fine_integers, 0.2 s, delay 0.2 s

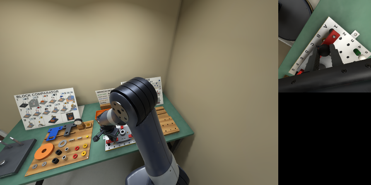R 369 229 65, 0 0 -100, 58 82 0, 27. Base. Camera 24 132 706, 76 -20 -61, -25 -97 0
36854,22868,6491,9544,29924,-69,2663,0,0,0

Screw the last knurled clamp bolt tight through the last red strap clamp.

36927,22878,6440,22415,21987,-10,45,22,1,-3
